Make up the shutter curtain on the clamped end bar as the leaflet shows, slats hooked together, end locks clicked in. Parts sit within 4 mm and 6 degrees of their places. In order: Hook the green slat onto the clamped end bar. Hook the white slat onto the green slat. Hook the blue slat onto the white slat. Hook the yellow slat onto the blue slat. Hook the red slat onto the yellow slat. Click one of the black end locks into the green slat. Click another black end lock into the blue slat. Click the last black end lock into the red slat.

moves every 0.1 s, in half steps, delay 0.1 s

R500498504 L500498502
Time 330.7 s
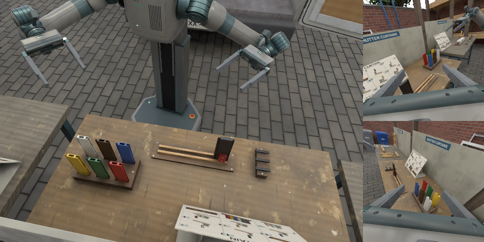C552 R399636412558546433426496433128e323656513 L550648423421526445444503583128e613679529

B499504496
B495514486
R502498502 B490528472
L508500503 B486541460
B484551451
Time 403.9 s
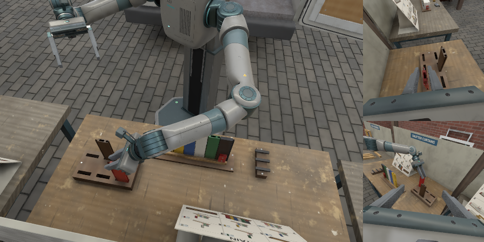C552 R406636433535546419409496459128e364656553 L437688352432572514519499598026e557638387

L503534504
L501518504
L501506504
hold
L502498502498500500474
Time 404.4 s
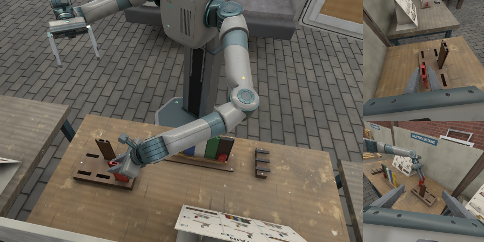C552 R406636433535546419409496459128e365656553 L438695352432572514519499598026e557642387

hold
hold
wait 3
L500472502
L501442504
L503406504
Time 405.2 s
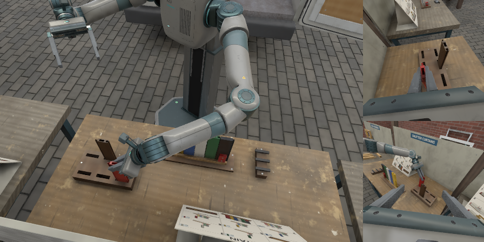C552 R406636433535546419409496459128e365656553 L438694352432572514519500598012e557641387

L508386509
L518378517e515440493
L530378527
L547388542
L563400553
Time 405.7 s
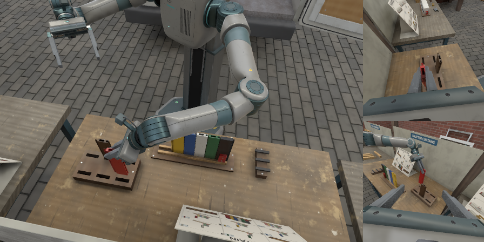C552 R406636433535546419409496459128e365656553 L440670354432572513519500598012e561630386

L575418563
L585432571
L590442576e593480517
L590448578e592478523
L593450580e593482527
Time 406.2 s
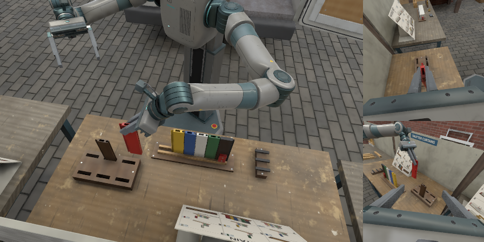C552 R406636433535546419409496459128e365656553 L457652367432572512518501598012e581622388

L591452580e587484530
L590458576e584488533
L583468572502500500500e580488535
L571484562e567498532
L554496549e550504525
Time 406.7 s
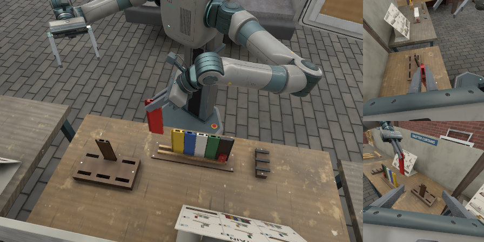C552 R406636433535546419409496459128e365656553 L477642384432572512518501598012e602618396

L532510528502502500500e527506515
L513516514
L501516506
L499510504
hold
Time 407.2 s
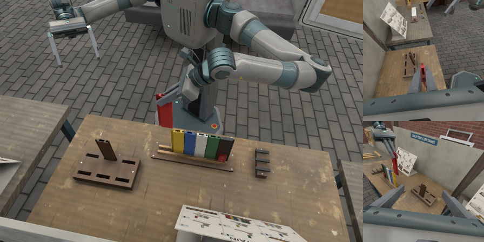C552 R406636432535546419409496459128e365656552 L484644390432572513519499598012e610619400

hold
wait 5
L499498504
hold
hold
hold
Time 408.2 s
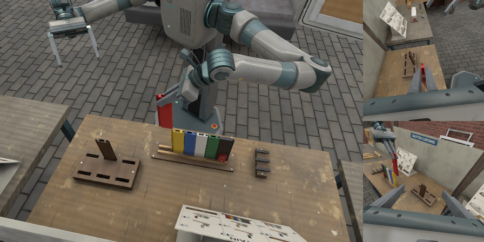C552 R406636432535546419409496459128e364656552 L484645390432572513519499598012e610619400

L500504502
L502508502
L502512502
L502512502
L500514502
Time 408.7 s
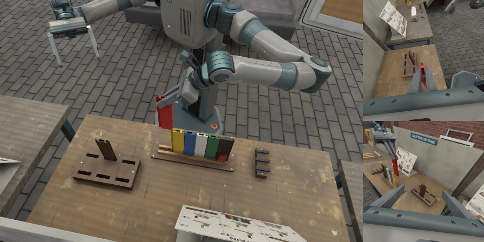C552 R406636432535546419409496459128e364656552 L484647390432572513519499598012e610620400

L500514502
L501514504
L501512504
L501508504
hold
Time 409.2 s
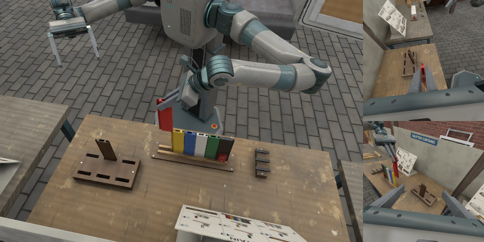C552 R406636432535546419409496459128e364656552 L484650390432572513519500598012e611621400

hold
hold
L500522502
L500548502
L501576504
L501590504
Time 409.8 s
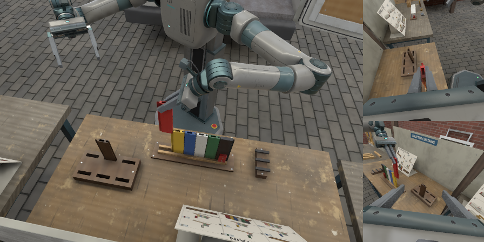C552 R406636433535546419409496459128e364656552 L484653390432572513519499598012e611622400

L503598504
L503600504
L501598504
L501594504e496522499
L500580502e493518497
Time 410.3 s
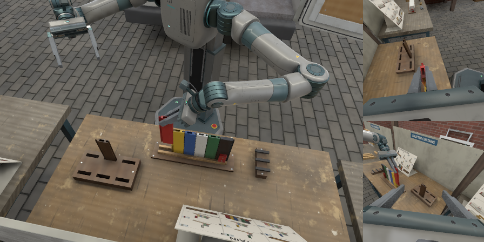C552 R406636432535546419409496459128e364656552 L484677390432572514519499598012e613628402

L500564502e495510497
L500548502e491512496
L501536504
L501522504
hold
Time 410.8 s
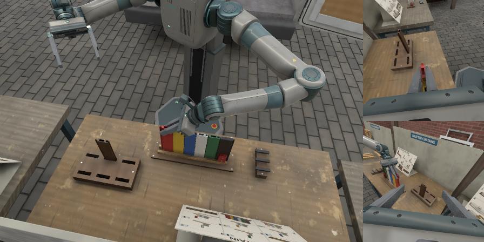C552 R406636432535546419409496459128e365656553 L484691390432572514519499598012e612631401

L500500502
hold
hold
L500500502498498498500
hold
L499502504
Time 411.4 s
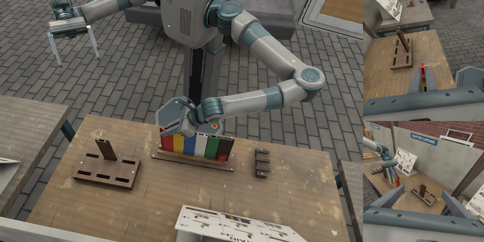C552 R406636432535546419409496459128e365656553 L484693390432572513519500598012e612631401

L499500504500500500526
hold
L500498502
hold
hold
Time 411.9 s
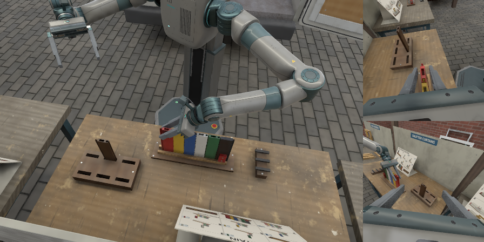C552 R406636432535546419409496459128e365656553 L484693390432572512518500598038e612632401

hold
L506472501
L514444499
L527410495
L541398492
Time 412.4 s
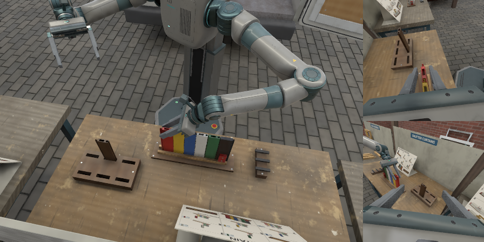C552 R406636432535546419409496459128e365656553 L485689390432572512518500598038e613630402

L572418484
L600452479
L621482473
L627494471
L629500471
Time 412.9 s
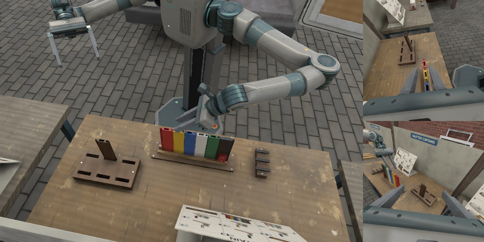C552 R406636433535546419409496459128e365656553 L502675386432572512518500598038e627624411

L627502471
L627502471
L627500469
L629500471e543490553
L629500471
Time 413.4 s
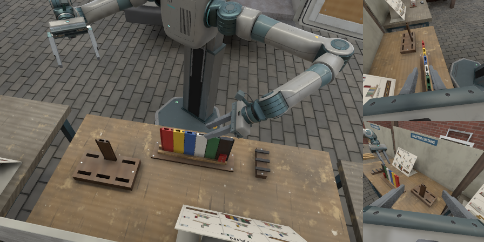C552 R406636432535546419409496459128e365656553 L531675379432572512518500598038e641619427

L629500471
L627502471
L627504471
L627506471
L625518472
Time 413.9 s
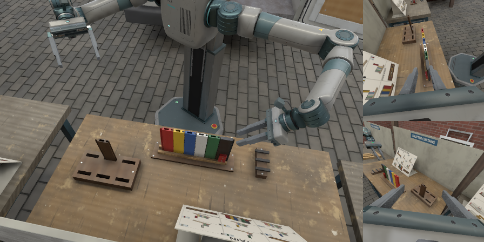C552 R406636432535546419409496459128e365656553 L561676371432572512518500598038e648617437

L619536473500500498497
L601564476499500496500
L580590482e490514482
L553610490499500496500e484518472
L533620494499500496497e481524467
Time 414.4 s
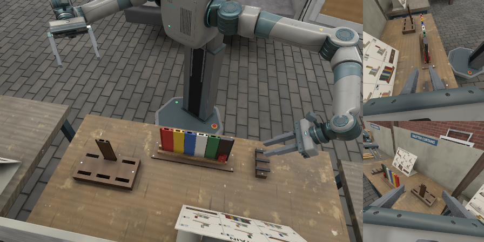C552 R406636432535546419409496459128e365656553 L586687365432572513518500598035e649617438

L520618496
L512610500499500496500
L509588502
L505564503
L502538502
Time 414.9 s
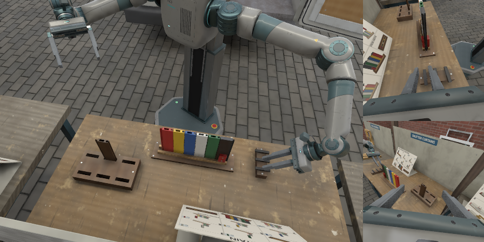C552 R406636432535546419409496459128e365656553 L591712364433573513519499598032e644622430

L500520502
hold
hold
hold
hold
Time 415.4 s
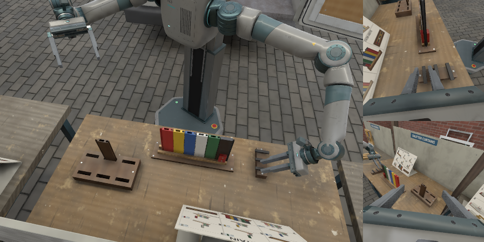C552 R406636432535546419409496459128e365656553 L591718364434574513518500598032e642623428

hold
L502508502500502498495
L502516502498502498492
L502522502
L502518502
L500512502500500500500
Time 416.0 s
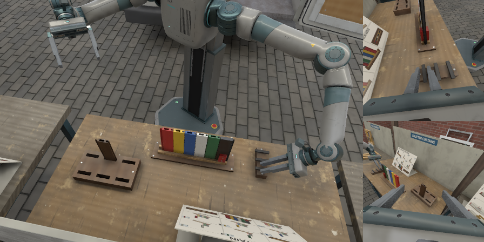C552 R406636432535546419409496459128e365656553 L591721364434574513519500598024e641624427

L498506502
L498502502
hold
hold
L501496504500500500476
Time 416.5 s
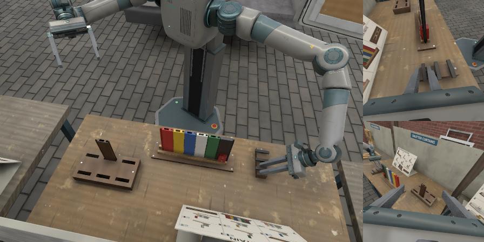C552 R406636432535546419409496459128e365656553 L591723364434574513519500598024e640624425

hold
hold
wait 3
L498472502
L496442503
L489408506
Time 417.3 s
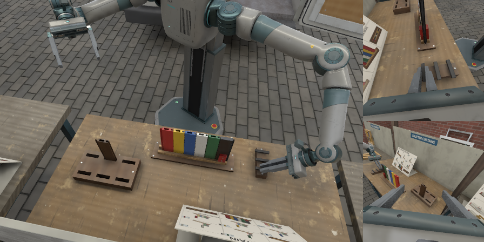C552 R406636432535546419409496459128e365656553 L591722364434574513519500598012e641624426

L478388510
L465378517
L453378519
L445382523e521490533
L437386524
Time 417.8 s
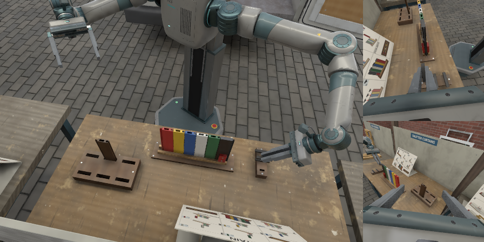C552 R406636433535546419409496459128e365656553 L587701365435575513519500598012e647618436

L428396528
L417408534
L404428539
L398448540500498502500
L409472536
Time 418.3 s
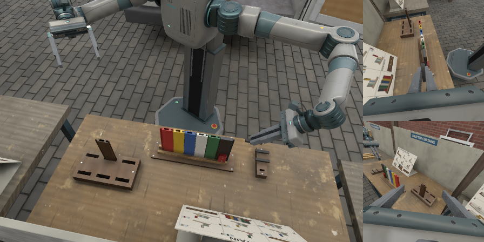C552 R406636432535546419409496459128e365656553 L569677372435575513519500598012e650616440

L430488528
L457502519
L476510511
L487512507
L493508505
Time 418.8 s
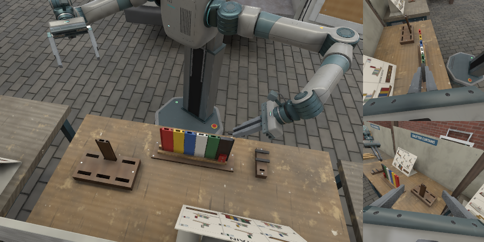C552 R406636432535546419409496459128e365656552 L554674377434574512518500598012e649616438

hold
hold
hold
L477498507
L449498512
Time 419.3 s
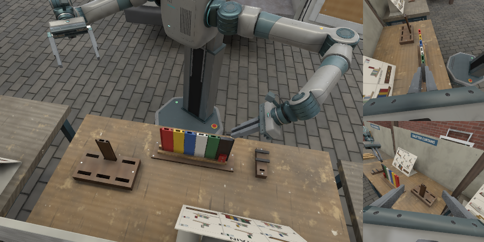C552 R406636432535546419409496459128e365656553 L553676377434574512518500598012e648616437

L420498519
L408498522
L422504519
L446510515
L473512507
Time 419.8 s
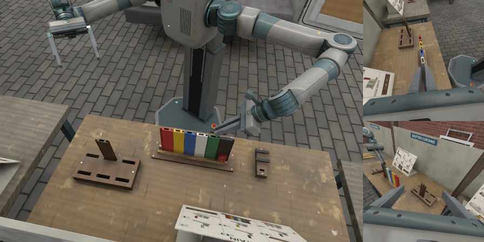C552 R406636432535546419409496459128e365656553 L537676381435575512518500598012e644618430

L489514504
L498514502
L501514504
L501516504
L501516504
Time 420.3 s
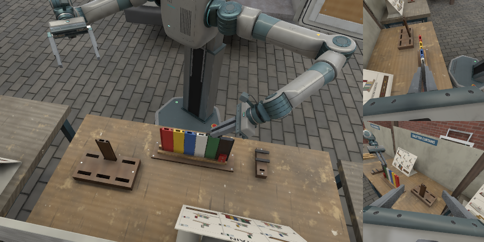C552 R406636432535546419409496459128e365656552 L535680381434574512518500598012e643618429

L500512502
hold
hold
hold
L501498504500500500510
hold
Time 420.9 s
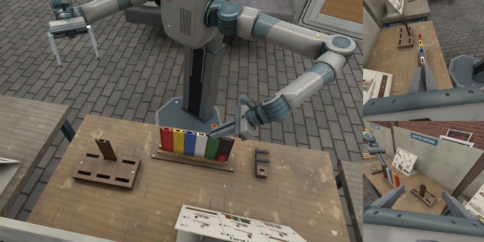C552 R406636432535546419409496459128e365656553 L534682381434574512518500598012e642618428

hold
L498496502
L498494502
L496482503
L496472503
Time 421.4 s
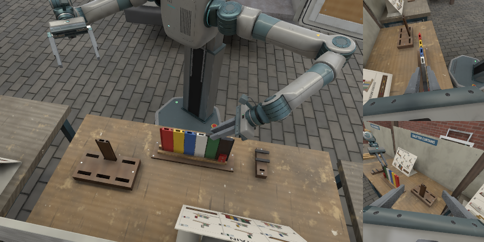C552 R406636432535546419409496459128e365656553 L534682381434574512518500598022e642618428

L497474505
L499486504
hold
L500498502500500500478
hold
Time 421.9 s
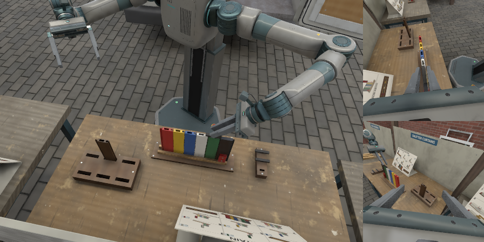C552 R406636432535546419409496459128e365656553 L534679381434574512518500598022e642618428

hold
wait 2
L498504502
L500512502
L500518502
L501520504
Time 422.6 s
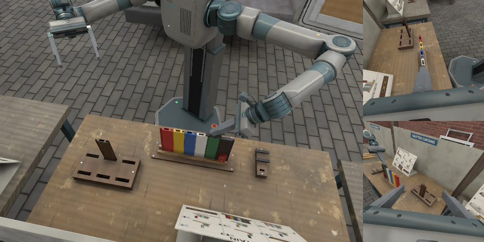C552 R406636432535546419409496459128e365656553 L534680381434574513518500598000e642618428

L501522504
L501528504
hold
hold
hold
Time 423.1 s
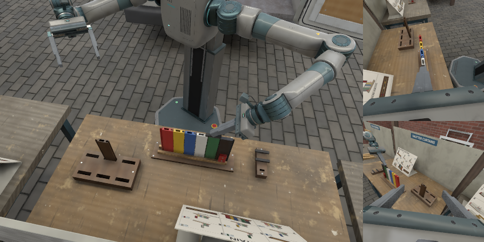C552 R406636433535546418409496459128e365656552 L534681381433573512518501598000e642618428

L501526504
hold
L501524504
L501510504
L505492503e499508496
L521476502
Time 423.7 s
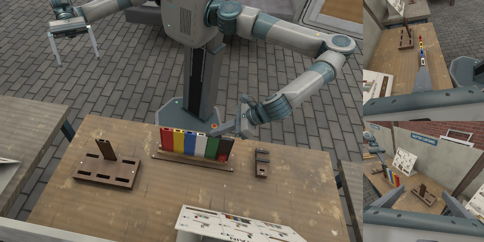C552 R406636433535546419409496459128e365656552 L534681381433573512518500598000e642618428

L545462500
L581466499
L607482496498500500510
L622506491500500500507
L624528488500500498507e527496546
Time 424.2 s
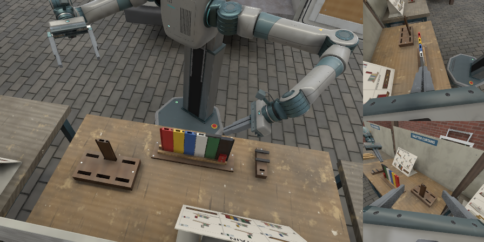C552 R406636433535546419409496459128e364656552 L549676380434574512518500598008e647617435

L620546489
L614560490500500498508
L606574492
L601584495500500498509
L593592494
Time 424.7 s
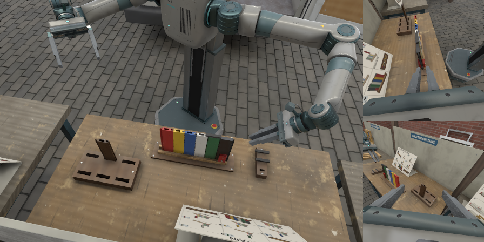C552 R406636432535546419409496459128e365656553 L575688377434574512518500598027e652616444

L586596493500500498505
L570598495
L553596498
L531580500
L515562501
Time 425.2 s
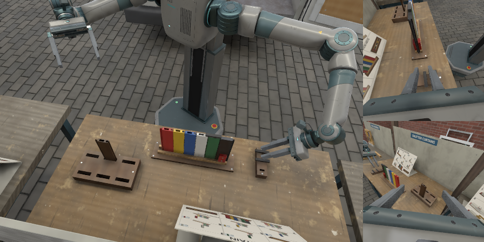C552 R406636432535546419409496459128e365656553 L592710375434574513519500598032e651619441

L504538501
L500520502
L500506502
hold
hold
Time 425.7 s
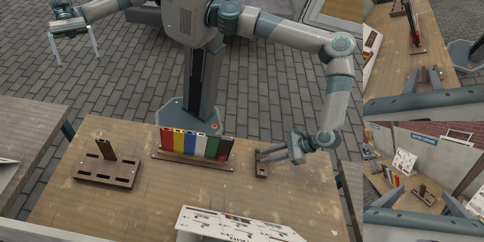C552 R406636432535546419409496459128e365656553 L593718375435575512518500598032e649620437

L502508502500500498495
L504518501500502498492
L504524501e493512487
L502520502
L502514502
L500506502
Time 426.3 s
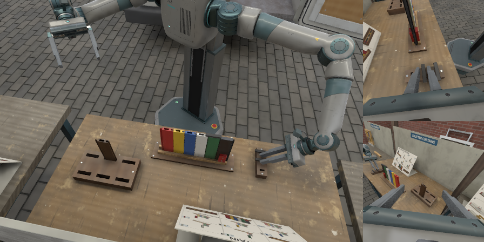C552 R406636432535547419409496459128e365656552 L593722375435575513519500598024e647622436

L500502502
hold
hold
L498498502498500500476
hold
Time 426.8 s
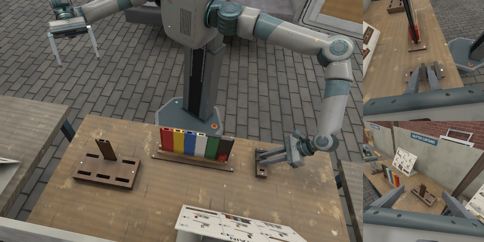C552 R406636432535546419409496459128e364656552 L594723375435575513519500598022e647622435

hold
hold
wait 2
L500470502
L498440502
L489406504
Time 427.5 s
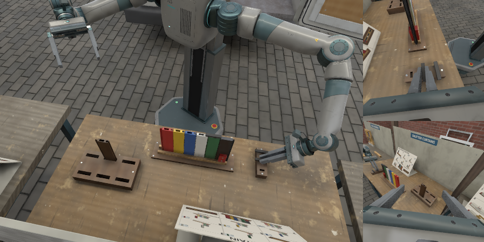C552 R406636432535546419409496459128e364656552 L593722375435575512519500598012e648622436

L475386507
L461376508
L451376509e513484526
L441380509e510490520
L434384509e507496513
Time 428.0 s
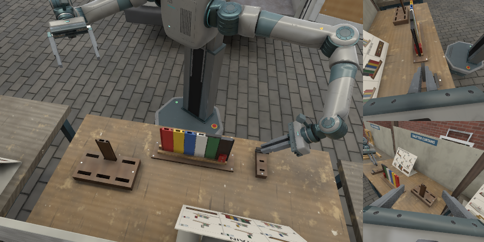C552 R406636433535546419409496459128e364656552 L588698376436576512519500598012e652616444

L423392511e500496500
L413404513e494492489
L397422516e487500474
L385438516e481502463
L375460516500500502500e474508452
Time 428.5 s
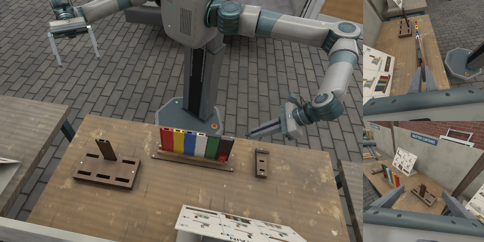C552 R406636432535546419409496459128e365656553 L570675378436576512519500598012e652615445

L371478517
L371492517
L377498516
L397500516
L423500513
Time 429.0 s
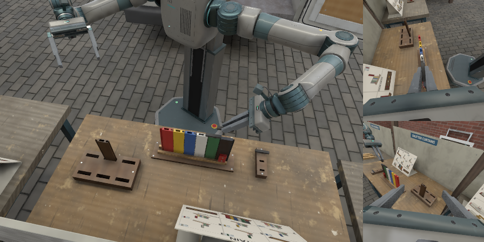C552 R406636432535546419409496459128e365656552 L541671380436576513519500598012e645617432

L453504509
L475510507
L489512504
L494508503
L496504503
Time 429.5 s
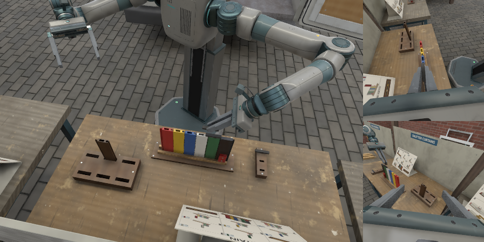C552 R406636432535546419409496459128e365656552 L530673382435575512519500598012e641619426

hold
hold
hold
L475498509
L448498514500498502500
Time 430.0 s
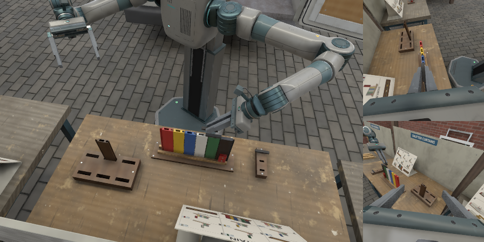C552 R406636432535546419409496459128e365656553 L530673382435575512519500598012e641619426

L414500519
L402502521
L420512518
L452522513
L481524508
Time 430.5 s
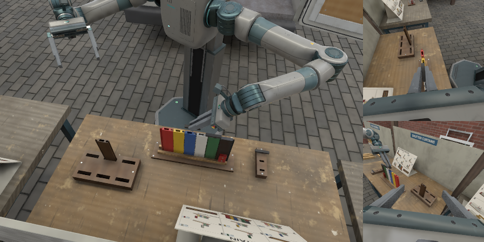C552 R406636432535547419409496459128e365656553 L512675385435575512518500598012e633622417

L495520505
L499516504
L498514502
L498516502
L500516502
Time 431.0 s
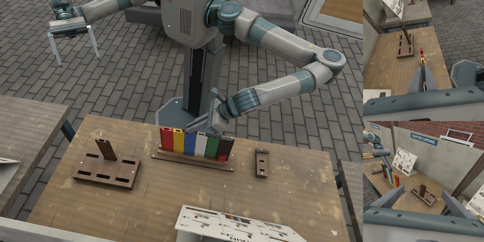C552 R406636432535546419409496459128e365656553 L511680385434575512518500598012e631623416

L501512504
hold
hold
hold
L500498502500500500510
hold
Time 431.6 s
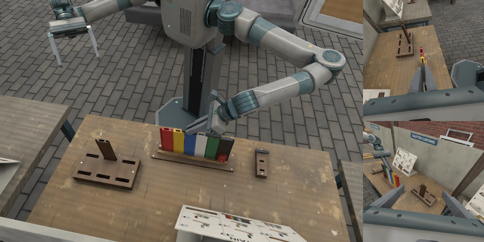C552 R406636432535546419409496459128e365656552 L511682386434575512518500598012e631624415

hold
hold
L501494504
L498482502
L496472503500500500478
L496474503
